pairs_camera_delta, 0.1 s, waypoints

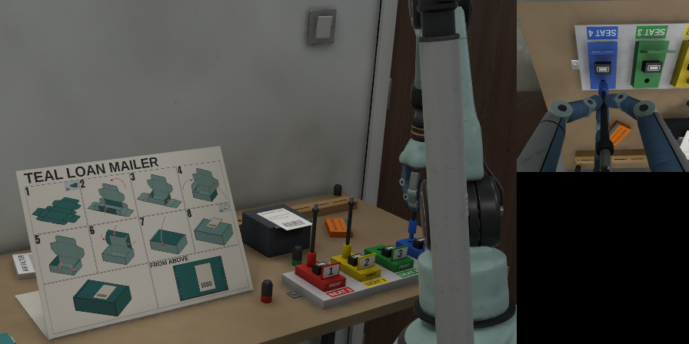R 350 70 1746, -6 95 29, -100 -4 -8, 3, tips 0 -9 146, 10 5 146, -8 4 146. Base. Camera 702, 5 -95 -30

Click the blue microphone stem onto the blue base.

position x=-1 y=+7 z=+4 grip=-3 thumb thumb_x=+0 thumb_y=+8 thumb_z=-4 index index_x=-11 index_y=-6 index_z=-6 middle middle_x=+11 middle_y=-5 middle_z=-6 | base forward=+1 left=+0 turn_left=+0.0
